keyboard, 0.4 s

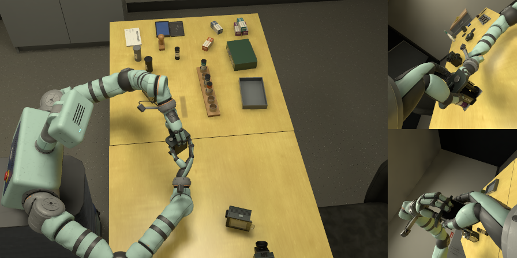R -40 1269 876, -57 -51 65, 75 1 66, 62, tips 10 22 106, 18 98 100, 3 95 105. L -37 1258 893, 11 98 -14, -57 18 80, 31, tips 14 -17 104, 18 -61 105, 4 -60 105. Camera 2258, 1 80 60, 100 -2 0

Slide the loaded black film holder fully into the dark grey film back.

R> x18 thumb 3 10 -2 index 0 -2 1 middle 0 -1 -1 L> x15
